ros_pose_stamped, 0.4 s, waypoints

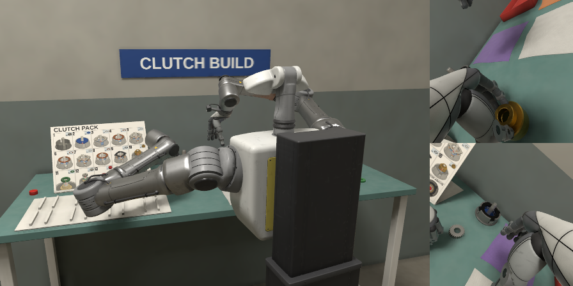R 563 16 212, 0 0 -100, 100 0 0, 104, tips 9 -10 133, 25 112 135, 7 113 135, -11 113 131. L 568 193 48, 3 0 -100, -64 76 -2, 36, tips 14 -21 135, 26 -73 135, 6 -73 135, -11 -46 60. Base. Camera -757 542 564, 90 -36 -25, -37 -93 0
right_pose: {position: {x: 0.5627, y: 0.0162, z: 0.2122}, orientation: {x: -0.707, y: -0.707, z: 0.002, w: 0.000}}
right_gripper: {position: 0.1037}
right_thumb: {thumb_x: 0.0088, thumb_y: -0.0100, thumb_z: 0.1331}
right_index: {index_x: 0.0249, index_y: 0.1122, index_z: 0.1349}
right_middle: {middle_x: 0.0065, middle_y: 0.1127, middle_z: 0.1354}
right_ring: {ring_x: -0.0114, ring_y: 0.1131, ring_z: 0.1314}
left_pose: {position: {x: 0.5676, y: 0.1930, z: 0.0479}, orientation: {x: -0.343, y: 0.939, z: -0.006, w: 0.013}}
left_gripper: {position: 0.0359}
left_thumb: {thumb_x: 0.0137, thumb_y: -0.0210, thumb_z: 0.1345}
left_index: {index_x: 0.0261, index_y: -0.0731, index_z: 0.1353}
left_middle: {middle_x: 0.0059, middle_y: -0.0731, middle_z: 0.1347}
left_ring: {ring_x: -0.0111, ring_y: -0.0463, ring_z: 0.0599}
base: {forward: 0.0000, left: 0.0000, turn_left: 0.000}

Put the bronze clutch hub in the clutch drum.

right_pose: {position: {x: 0.5619, y: 0.0156, z: 0.2126}, orientation: {x: -0.707, y: -0.707, z: 0.001, w: 0.000}}
left_pose: {position: {x: 0.5842, y: 0.1850, z: 0.1055}, orientation: {x: -0.343, y: 0.939, z: -0.007, w: 0.015}}
left_gripper: {position: 0.0219}
left_thumb: {thumb_x: 0.0187, thumb_y: -0.0690, thumb_z: 0.1145}
left_index: {index_x: 0.0225, index_y: -0.0507, index_z: 0.1276}
left_middle: {middle_x: 0.0055, middle_y: -0.0541, middle_z: 0.1262}
left_ring: {ring_x: -0.0111, ring_y: -0.0463, ring_z: 0.0598}
